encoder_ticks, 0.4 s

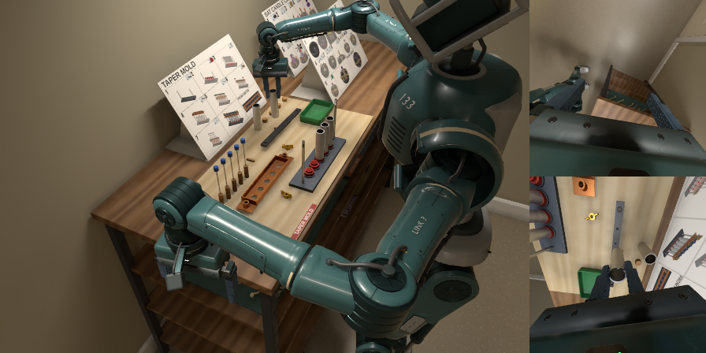R joints 98 57 -103 80 -84 87 -72, 509 -383 1026, -5 -1 -100, 100 8 -5, 26. L joints 105 72 -95 89 -86 99 -77, 451 449 1108, 0 0 -100, 100 -8 0, 110. Torso joints 465. Base. Camera 202 853 1742, 21 -73 -65, -97 -23 -5
3160,2694,879,2960,1088,3041,1228,26,3241,2865,962,3059,1075,3173,1170,110,465,0,0,2048

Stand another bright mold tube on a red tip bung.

3206,2707,908,3154,1136,3123,1411,15,3242,2865,963,3059,1075,3173,1170,110,465,0,0,2048
